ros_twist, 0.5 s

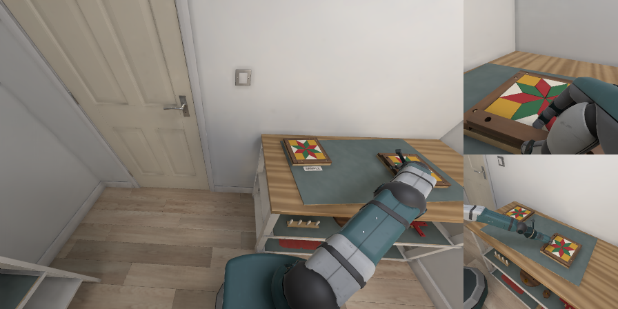R 601 -669 50, 62 -8 -78, 0 -99 10, 9, tips 15 29 125, 16 63 126, 6 43 68. Base. Camera 21 177 680, 71 4 -71, 6 -100 0

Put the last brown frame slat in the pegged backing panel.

twist: {linear: {x: 0.000, y: 0.000, z: 0.000}, angular: {x: 0.00, y: 0.00, z: 0.00}}
gripper: {position: 0.013}
thumb: {thumb_x: -0.003, thumb_y: -0.020, thumb_z: 0.002}
index: {index_x: -0.001, index_y: 0.020, index_z: 0.004}
middle: {middle_x: 0.000, middle_y: 0.000, middle_z: 0.000}
cmd_vel: {linear: {x: 0.000, y: 0.000}, angular: {z: 0.000}}
